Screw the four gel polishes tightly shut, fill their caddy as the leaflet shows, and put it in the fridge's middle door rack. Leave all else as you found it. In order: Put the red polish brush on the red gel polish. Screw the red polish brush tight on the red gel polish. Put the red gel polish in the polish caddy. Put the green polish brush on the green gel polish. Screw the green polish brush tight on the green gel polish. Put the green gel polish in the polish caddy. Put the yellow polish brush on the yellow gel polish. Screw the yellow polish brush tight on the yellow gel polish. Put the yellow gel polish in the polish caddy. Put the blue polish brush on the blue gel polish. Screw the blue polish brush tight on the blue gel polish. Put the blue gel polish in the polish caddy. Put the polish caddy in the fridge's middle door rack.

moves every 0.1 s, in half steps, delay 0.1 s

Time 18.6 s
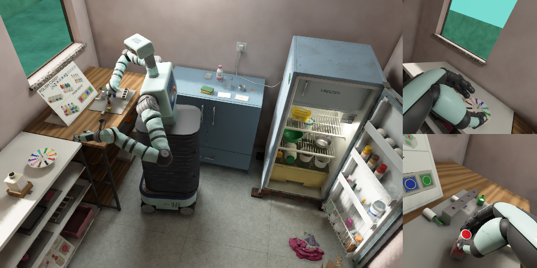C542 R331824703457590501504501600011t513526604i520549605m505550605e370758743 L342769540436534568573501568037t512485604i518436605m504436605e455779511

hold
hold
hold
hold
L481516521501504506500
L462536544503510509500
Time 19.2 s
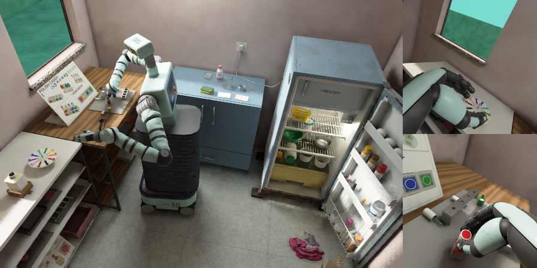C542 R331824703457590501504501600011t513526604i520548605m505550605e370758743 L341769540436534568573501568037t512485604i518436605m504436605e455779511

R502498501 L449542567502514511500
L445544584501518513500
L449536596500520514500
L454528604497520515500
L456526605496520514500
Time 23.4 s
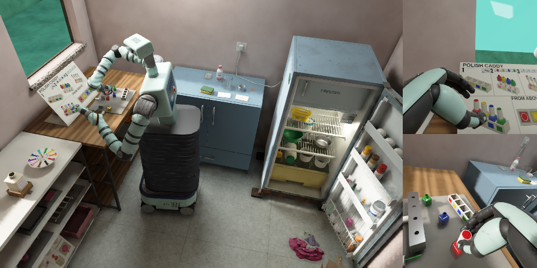C542 R331812700473590535585506552011t512526604i520548605m505550605e358741724 L309798636466545583586550508037t512485604i518436605m504436605e393817553

R494444425493452526500t502513496m500493497
R493450419493448529500
R493454419492446531500
R493454419491446532500e494504487
R495452420492448531500e493512486
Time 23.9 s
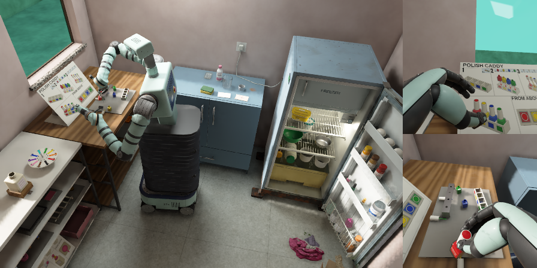C542 R328797678439579507548529583011t512526604i520548605m505550605e358732720 L309798636466545583586550508037t512485604i518436605m504436605e392817553

R495452420492448531500e492518490 L502498501
R492454421490446530500e494522491
R490454420489446531500e493534496
R489456421491446532500e493552500
R487462420492448531500e493566500
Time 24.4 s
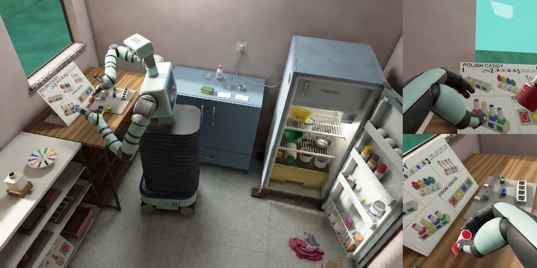C542 R325783654426557466491542590011t512526604i520548605m505550605e356737717 L309799636466545583586550508037t512485604i518436605m504436605e392817553

R485470424491452528500
R483500439495470518500
R478530457497490508500
R480538468
R486532477499498502500
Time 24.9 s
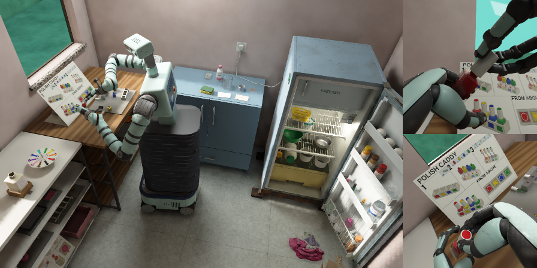C542 R319783636430544443459542581011t512526604i520548605m505550605e354752713 L309798636466545583586550508037t512485604i518436605m504436605e392817553

R495520490
R501506498
hold
Rt503514496
hold
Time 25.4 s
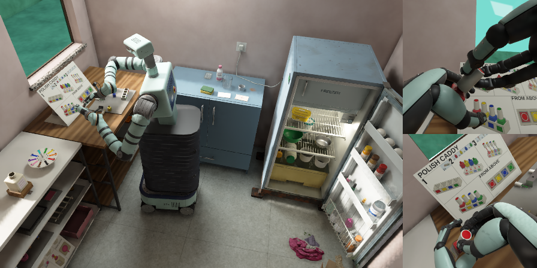C542 R318786633431543442459542581011t512526604i520548605m505550605e353756710 L309798636466545583586550508037t512485604i518436605m504436605e392817553

hold
hold
hold
R503492499496506495500
R503488495493510493500
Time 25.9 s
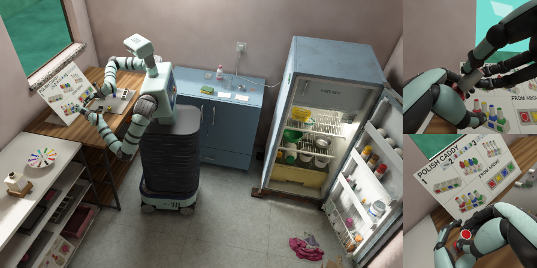C542 R318786633431543443459542581011t514526604i520549605m505550605e353756710 L309798636466545583586550508037t512485604i518436605m504436605e392817553

R503488492494508494500
R503490492496506495500
R502492497
Rt500514496
R503496502
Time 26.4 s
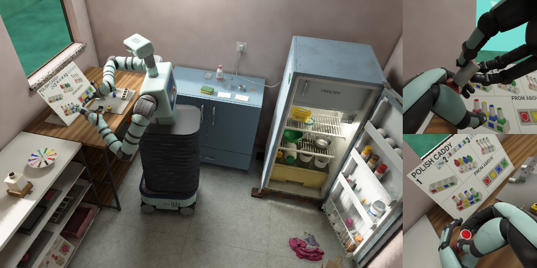C542 R318785632429544445466547581011t514526604i520549605m505550605e353754707 L309798636466545583586550508037t512485604i518436605m504436605e392817553

hold
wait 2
Li500509501m500510501
Li501516497m500515495
Li501517496m500516494
Li500517494m501515492
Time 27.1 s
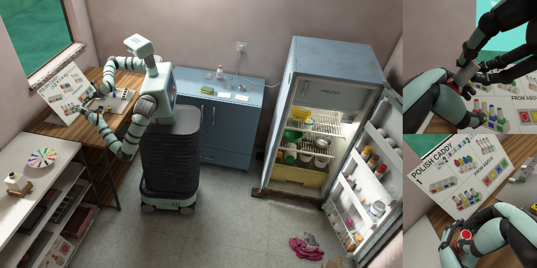C542 R318785632429544445466547581011t513526604i520549605m505550605e353754707 L309798636466545583586550508029t512485604i518444605m504444604e392817553

Li498515492m501514491
Li498515491m500513490
Li499512491m500512489
Li499509492m500510488
Li499505494m500509488
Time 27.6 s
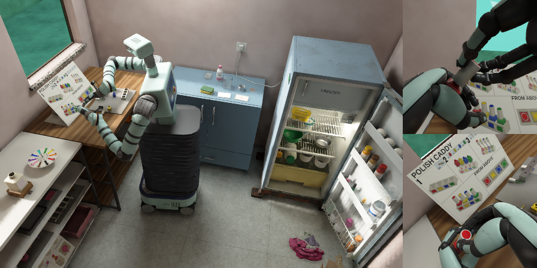C542 R318785632429544445466547581011t513526604i520549605m505550605e353754707 L309798636466545583586550508006t512485604i517468593m504466590e392817553

Li499503494m500508487
Li500502495m500505489
Li500501495m500502491
Li500501495m501500494
Li500501495m501499495
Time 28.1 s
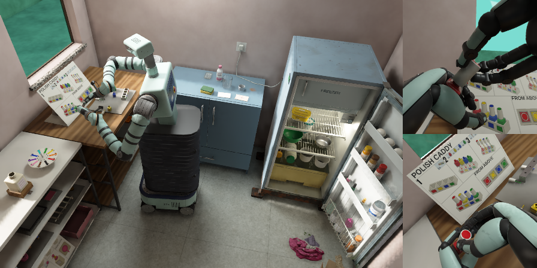C542 R318785632429544445466547581011t513526604i520549605m505550605e353754707 L309798636466545583586550508000t512486604i516474584m504477571e392817553

Li500501495m500498495
Li500500495m500498496
Li500500495m500498495
Li500500495m500497495
Li500500495m500497496
Li500499495m500497496
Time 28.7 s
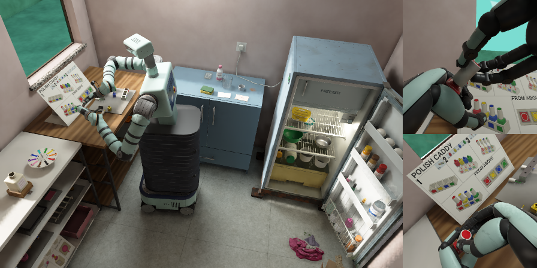C542 R318785632429544445466547581011t513526604i520549605m505550605e353754707 L309798636466545583586550508000t512486604i516475573m505473561e392817553

Li500499495m500497496
Li500498495m500497496
Rt501512496i499494498m500495498 Li500498495m500497496
Rt500505498i499498499m500498499 Li500498496
R503496502t500499500i500501500m500501500 Li500498496m500497496
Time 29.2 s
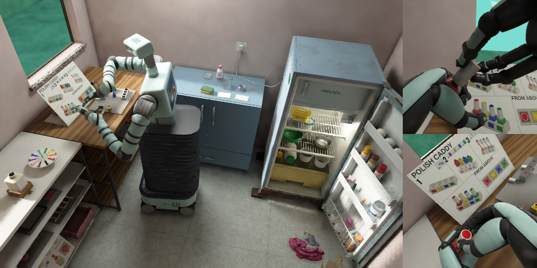C542 R318785632429544445466547581011t513526604i520549605m505550605e353754707 L309798636466545583586550508001t512485604i516473565m505471559e392817553

Rt500499500i500501500m500501500 Li501498495m500497495
Rt500498500i500501500m500502500
R501496498509492487500t500498500i500502500m500502500
R499496494520480470500t500496500i500505500m500505500e501492503 Li500497496m500497496
R496494495525472459500t500493500i500510500m500509500
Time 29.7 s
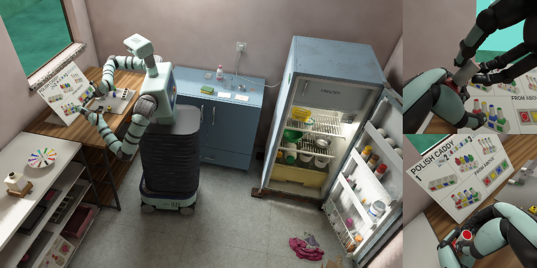C542 R318785631436552444466546582017t513523604i520551605m505553605e353753707 L309798636466545583586550508002t512485604i517471560m504470558e392817553

R496492499526468457500t500495500 Lm500497495
R499492502516478472500
R502494501505492489500 Lm501498494
hold
hold
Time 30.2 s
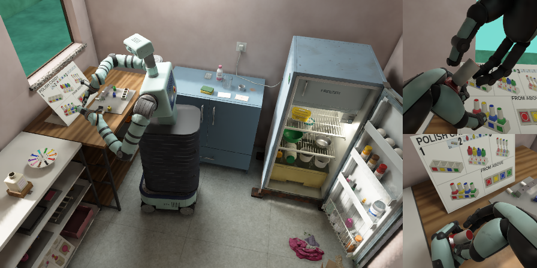C542 R317785631462574444462543582031t513517604i520561605m505561605e353749707 L309799636466545583586550508003t512485604i517469559m505470558e393817553

hold
hold
R503498502493500503500t500505500i500495500m500495500
R503496502490502505500t500510500i500489500m500490500
Rt500504499i500498499m500498499
Rt501514496i499493498m500493497
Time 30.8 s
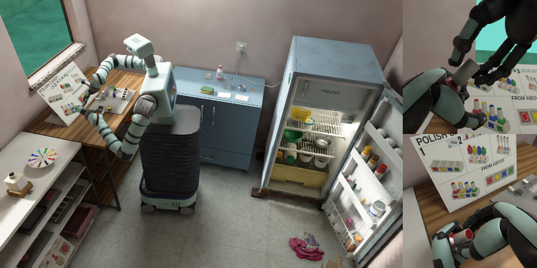C542 R318785631461571441462545581022t513521604i520556606m505557606e353751709 L309799636466545583586550508003t512485604i517469559m505470558e393817553

R502498501499500502500t500502500i500496500m500495500
Rt500498501i500497501m500497501
Rt500501500i500500499m500501500
R503496499498504496500t502516494i499495497m500496497
R503498499489520483500t503528488i498490495m499490494
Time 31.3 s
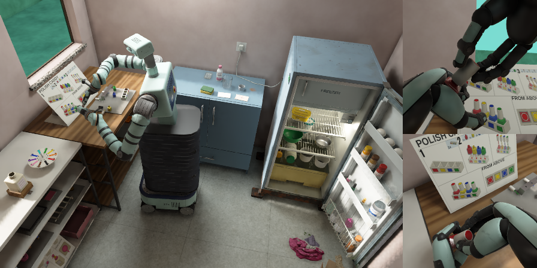C542 R317785631460570441462546580014t513525604i520551605m505552605e353751709 L309798636466544583586550508003t512485604i517469559m505470558e393817553

R502498501479536470500t503527487i498488496m499488494
R502496501475544462500t503526487i498487495m499487494
R503496502475546462500t504526487i498486495m500486494
R503498502475546462500
R503498502473546461500
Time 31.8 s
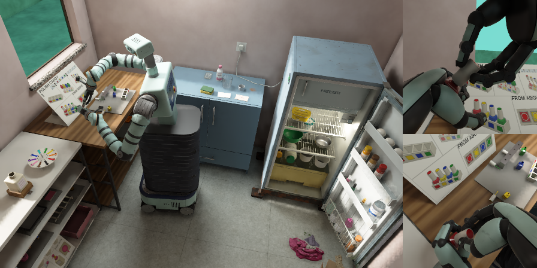C542 R317785631459570441504565576009t513530603i520551604m504551604e353747707 L309799636466545583586551508003t512485604i517469559m505470558e393817553

R502498501473546461500
R501498503473546461500t503525488i497487495m500487494
R503498502473546461500
R503498502473546461500t503524489i497488495m500488494
R502498501472546463500t503523490i498489496m500489495
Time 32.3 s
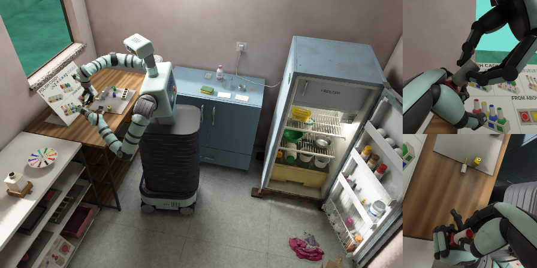C542 R317785631460571442559569543009t513529603i520551604m505551604e353748709 L309799636466545583586551508003t512485604i516469559m505470558e393817553

R502498501472546463500t503522490
R503498502473546461500
R503498502473546461500
R502498501473546461500t503521491i497490496m499490495
R502498501473546461500
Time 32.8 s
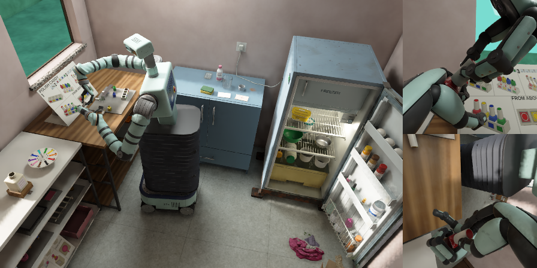C542 R317785631460570441589544493009t512529603i521550605m506551605e354754714 L309799636466545583586551508003t512485604i516469559m505470558e393817553

R503498502472546463500t504520492
R504498501472546463500
R504498501473546461500
R503498499473546461500t504522491m500490495
R503498499473546461500
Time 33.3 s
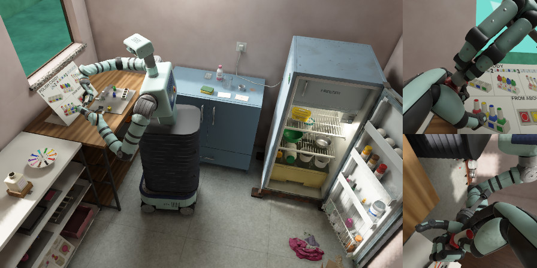C542 R318785631460571441584502445010t513529603i519551605m505551604e359764723 L309798636466545583586551508003t512485604i517469559m505470558e393817553

R503498499472546463500
R503498499472546463500
R504498501473546461500e523520531
R503498499473546461500
R503496499475542465500
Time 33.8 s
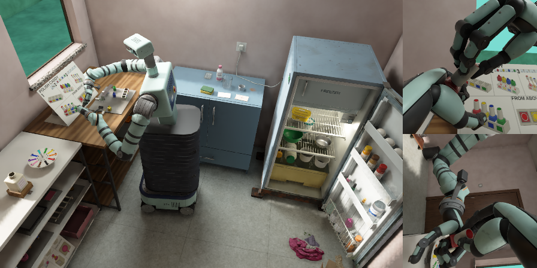C542 R318785631461571441544458420010t513529603i519551605m505551604e366772732 L309798636466544583586550508003t512485604i517469559m505470558e393817552

R504496498484526480500
hold
Rt502522490i498488496
hold
R503496499t502517493i499491497m500492497
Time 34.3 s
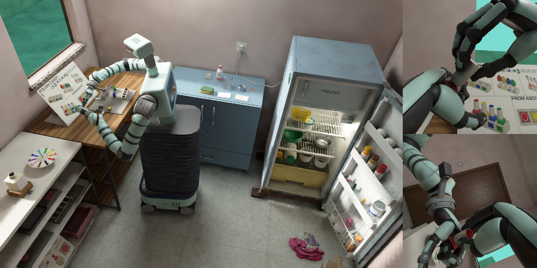C542 R318785631460570441519443420009t513529603i519551605m505551604e368772736 L309798636466544583586550508003t512485604i517469559m505470558e392817552

R504496501500500500500t501506498i500497499m500497499
Rt500499500i500501500m500501500
Rt500499500m500501500
R502496501502494504500t500499500i499502500m500502500
R500496500519468526500t500499500i500503500m500502500
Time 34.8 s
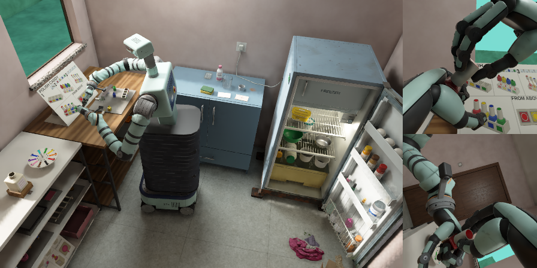C542 R318785631460570441520444420014t513526604i520553605m505553605e368772736 L309798636466544583586550508003t512485604i517469559m505470558e392817553

R501498498536440552500t500494500i500506500m500506500
R501498498541428562500t500492500i500506500e460468448
R503496499544424564500i500504500
R503496499547424564500t500497500m501502500
R503496499545424563500t500500501
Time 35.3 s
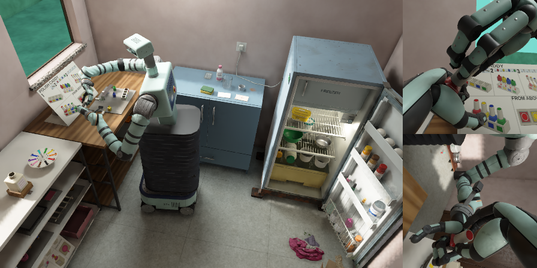C542 R318785631460570441581496441027t513519604i520559605m505559605e361768726 L308799636466545583586550508003t512485604i517469559m505470558e393817553

R502496501545424563500
R502496501546426566500
R502496501544426564500
R502496501546426566500
R502496501546426566500
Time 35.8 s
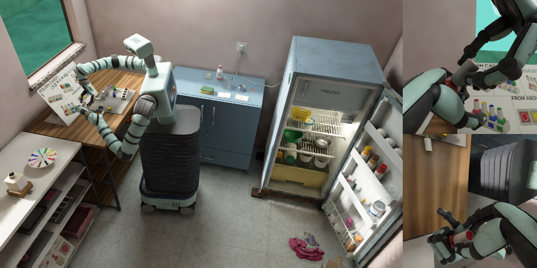C542 R317785631460570440578560517027t513519605i520560605m506559605e354754712 L309798636466545583586550508003t512485604i517469559m505470558e393817553

R502496501546426566500
R502496501544426564500
R503496499544426564500
R502498501544426564500
R502496501542430561500
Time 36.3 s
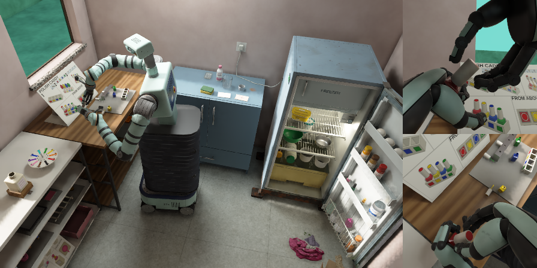C542 R317785631460570440498564576027t513519605i520560605m506559605e353750707 L309798636466544583586550508003t512485604i517469559m505470558e393817553

R503496499525458538500
hold
hold
R504498501502504501500t500503500i500498500m500498500
R504498501502506501500t500506500i500492500m500496500
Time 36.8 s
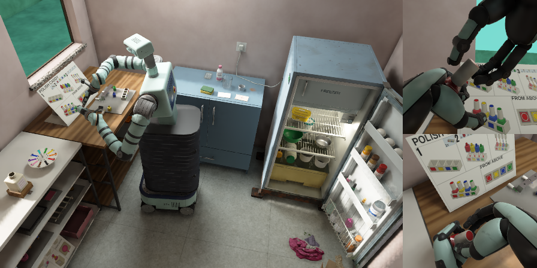C542 R317785631459570441465548581027t513520605i520559605m506559605e353753708 L309798636466545583586550508003t512485604i517469559m505470558e393817553

Ri500491500m500496500
Rt500505500i500495500m500496500
Rt499505500i500497500m500496500
Rt499500500m500496500
Rt500506498i500498499m500498499
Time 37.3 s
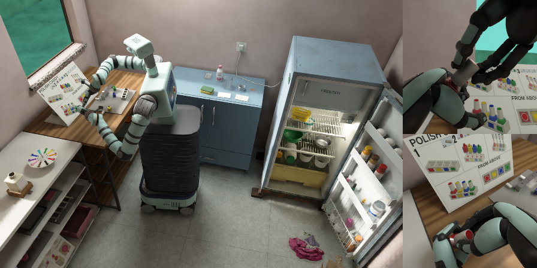C542 R317785631458570443467547582014t513526605i520552605m506553605e353752707 L309799636466545583586550508003t512485604i517469559m505470558e393817553

R503496499498504499500t502516494i499493497m499495497
R503498499488522485500t503525490i498489496m499491496
R503498502476538468500t503525489i498488495m499490495
R503498502470546461500t503526488i498486495m500489495
R503498502470550459500t504527487i498486494m500488494
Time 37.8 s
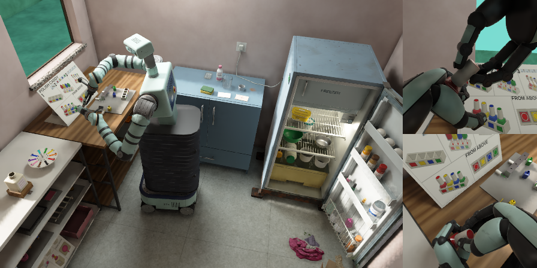C542 R317785630457570442492560579010t513529604i520550605m505552604e353750707 L309799636466545583586551508003t512485604i517469559m505470558e393817553

R503496502470550459500
R502496501470550459500t504526488i497488495m499489495
R503496502470550459500t504523490i497489496
R503498502469548460500t504521491i498490496m499491496
R503498502469548460500t504520492i498491496
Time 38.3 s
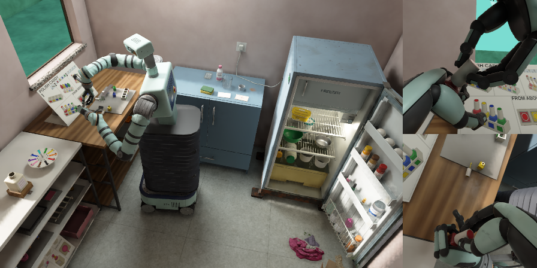C542 R318785630457570443552571548010t512529604i520550605m506552604e353749707 L309798636466545583586551508003t512485604i517469559m505470558e393817553

R503498502470550459500t504518493i498491497m499492497
R503498502470550459500t504517493i498492497m499493497
R503498502469548460500t504517494
R502498501470548461500
R502496501470548459500t503518493i498491497m500492497
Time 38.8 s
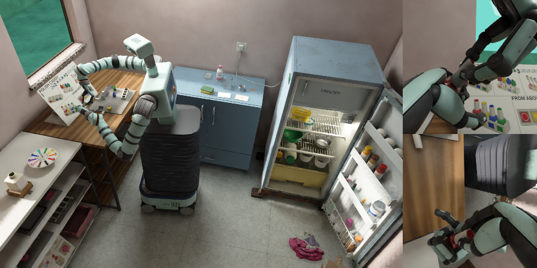C542 R318785631457570443587549494010t513529604i520550605m505552604e354755713 L309798636466544583586551508003t512485604i517469559m505470558e393817553

R503496502470548459500
R503498502469550460500
R503498499469550460500i498490496
R504498501469548460500e521538533
R504498501469548460500
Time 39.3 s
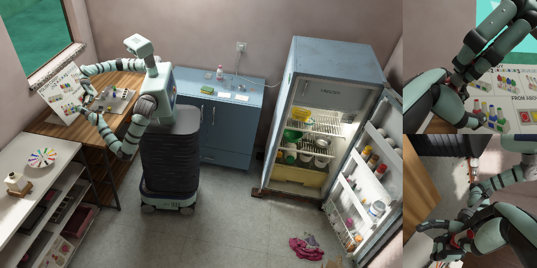C542 R318785631458570443582504443010t512529604i520550605m505552605e358765722 L309798636466545583586550508003t512485604i517469559m505470558e393817553

R503496499469550460500t504518493
R503496499469550460500
R503496499469550460500
R503496499469548460500
R502498501472546463500e519502529
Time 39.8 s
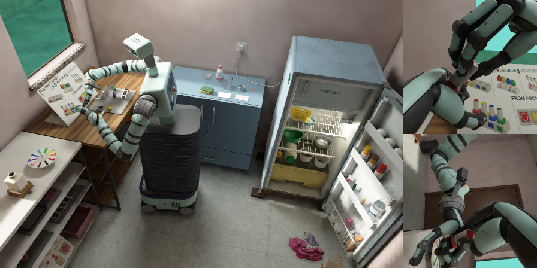C542 R318785631458570443539458418010t513528604i520550605m505552605e366774731 L309798636466545583586550508003t512485604i517469559m505470558e392817552

R503496499482528476500
hold
hold
hold
hold
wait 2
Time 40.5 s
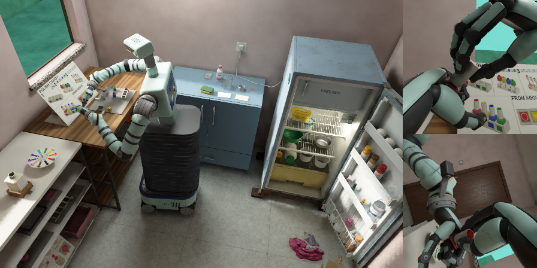C542 R318785631458570442519445419010t513528604i520550605m505552605e369774736 L309798636466545583586550508003t512485604i517469559m505470558e392817552

hold
R504494501t501510497i499495498m500496498
Rt499500500i500499500m500499500
Rt500499500i500501500m500501500
R504496501502496504500t500499500i500502500m500502500
R503496499520470528500t501499500i500503500m500503500
R501498498537440550500t500498500i500503500m500503500
R501498498544426560500t500493499i500506500m500506500
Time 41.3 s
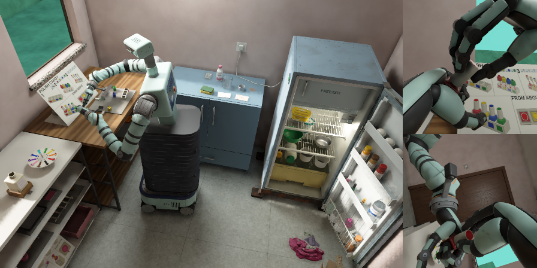C542 R318785631457570443532453418015t513525605i520553605m505554605e368774734 L309798636466545583586550508003t512485604i517469559m505470558e393817553

R501496498546424561500m500504500
R503496499546424561500t500496500i500504500m500503500
R504496501548424562500e463432447
R502496501548426562500
R500494500548426562500
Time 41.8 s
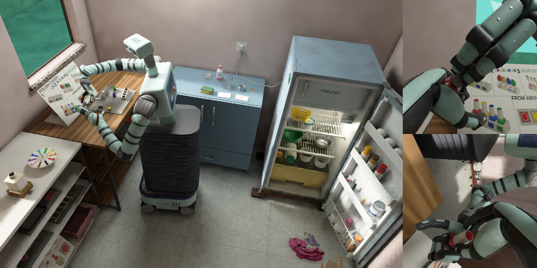C542 R318785631458569442589520459027t513519604i520559605m505559605e357763720 L308799636466545583586550508003t512485604i517469559m505470558e393817553

R502496501550426563500
R502496501550426563500
R502496501548426562500
R502496501548426562500
R503496499548426562500
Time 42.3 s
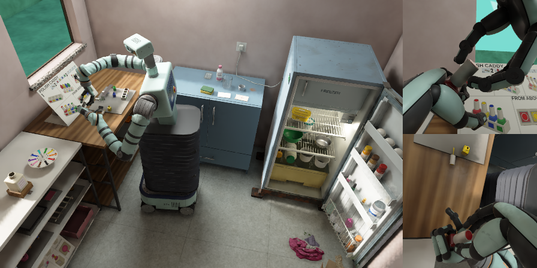C542 R318785631458570442560570540028t513519604i520559605m505559605e353750709 L309798636466544583586550508003t512485604i517469559m505470558e393817553

R503496499547426564500
R502496501545424563500
R502498501543430559500
R503496499526458536500
hold
